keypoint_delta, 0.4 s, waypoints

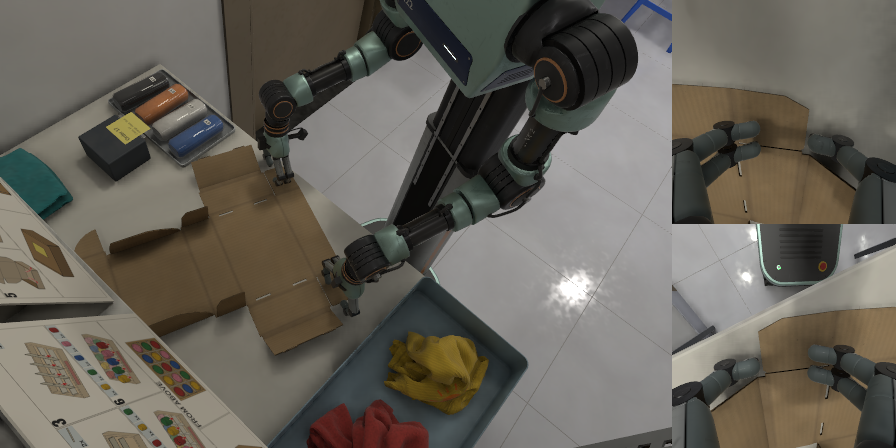R -30 1066 774, 0 99 -16, 46 -14 -88, 46, tips 0 -32 129, 12 31 131, -12 31 131. L 137 1067 446, -12 99 9, 43 14 -89, 45, tips 0 32 129, 12 -31 131, -12 -31 131. Base. Camera 1080, 11 86 51, 99 -12 0

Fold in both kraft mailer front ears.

R500512499502499496498500504t500500500i500500500m500500500 L500511501497499503501500495t500500500i500500500m500500500 B500500500
